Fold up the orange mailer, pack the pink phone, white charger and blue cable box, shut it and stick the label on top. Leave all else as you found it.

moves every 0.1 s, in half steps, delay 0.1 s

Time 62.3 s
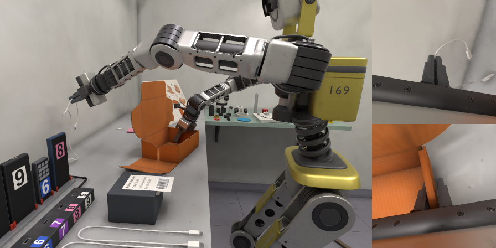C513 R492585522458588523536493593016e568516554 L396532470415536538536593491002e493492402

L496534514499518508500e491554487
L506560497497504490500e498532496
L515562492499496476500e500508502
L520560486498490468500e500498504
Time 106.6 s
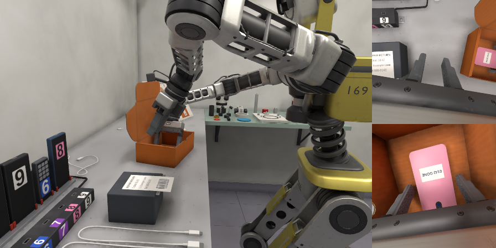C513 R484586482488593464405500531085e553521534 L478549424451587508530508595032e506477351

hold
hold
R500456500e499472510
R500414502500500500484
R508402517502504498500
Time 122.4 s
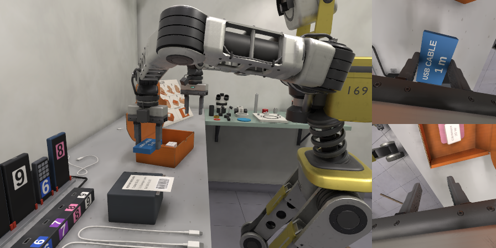C513 R511550508500600500405500533051e570497550 L476561431500600499597500475054e500488366

L511500604502504500500e494504592
L513500606502504500500
L511500606500504502500
L513502606500504502500
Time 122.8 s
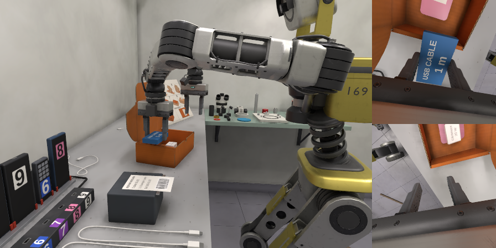C513 R511550508500600500405500533051e570498550 L478561454500600499596500472054e500490388

L511508600502504500500
L510536578502504500500e521532581
L504566551e520542560
L501590524500502502500e516554538
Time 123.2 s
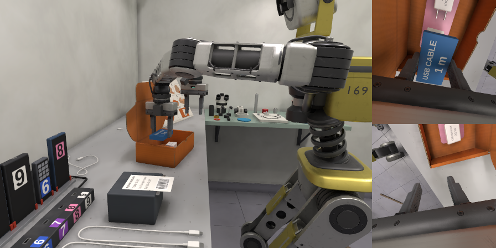C513 R511550508500600500405500533051e570497550 L480569472500600500595500470054e505497406

L499596506e512560521
L498572498e509540511
L498540498502500500514
L500516500
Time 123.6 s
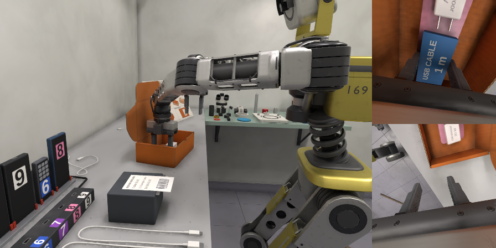C513 R511550508500600500405500533051e570497550 L480584473500600500595500469068e507507410

hold
hold
hold
hold
R475488523485500504500 L500456500
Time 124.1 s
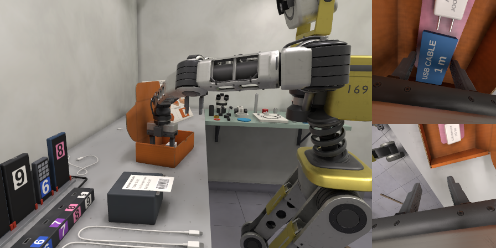C513 R511550508500600500405500533051e570497550 L480585473500600500595500469068e507507409

R449476547469500509483 L498414500502500500466
R442472556463500510500 L498398500511500495500
R442472556465500510500 L496402500521500490500e479452449
R440470554464500512500 L490402497536500486500e476460425
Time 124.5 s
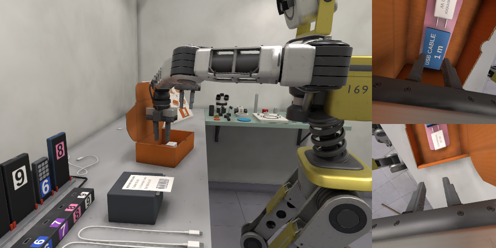C513 R499544520493596474405502532034e572499552 L480565473503600509595500469034e503496401

R440470554464500512500 L490402495548500481500e476476405
R442470552467500510500 L485404490551500479500
R444472550467500510500 L479410488548500481500
R448490537471500509500 L469422474542500482500
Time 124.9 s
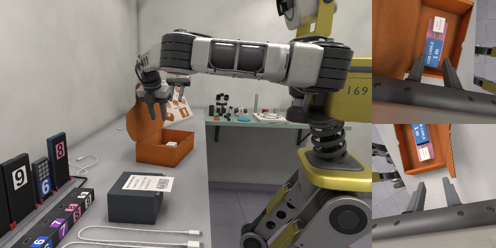C513 R486537531486585450405503531034e565500548 L477543471516589544595498469034e499494382

R450512519479500506500 L454438457534500486500
R467516506488500503500 L440462441521500492500
R488506503 L435484433
L433496430e501498488
